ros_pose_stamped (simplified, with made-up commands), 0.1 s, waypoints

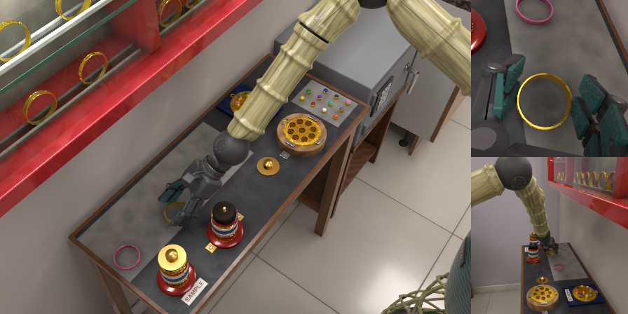R 854 14 47, 49 50 -71, 72 -69 1, 65. Base. Camera 480 608 1193, 20 -56 -80, -94 -34 0
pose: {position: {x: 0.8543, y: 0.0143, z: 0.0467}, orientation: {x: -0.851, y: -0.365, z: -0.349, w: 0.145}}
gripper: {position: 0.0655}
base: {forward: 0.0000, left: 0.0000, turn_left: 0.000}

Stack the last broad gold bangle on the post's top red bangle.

pose: {position: {x: 0.8445, y: 0.0113, z: 0.1060}, orientation: {x: -0.851, y: -0.365, z: -0.348, w: 0.144}}
gripper: {position: 0.0620}
base: {forward: 0.0001, left: 0.0000, turn_left: 0.001}
